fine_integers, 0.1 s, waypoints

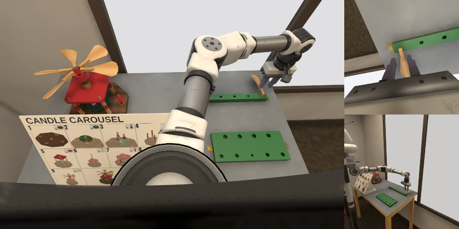R 710 -442 77, 1 0 -100, 0 100 0, 30. Base. Head -2 60. Camera 236 -2 656, 50 -2 -87, -3 -100 0
71015,-44235,7737,6,31310,-27,2985,0,0,0,-333,10474

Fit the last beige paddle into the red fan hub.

71117,-44137,5637,5,31302,-44,2985,-8,38,1,-336,10396
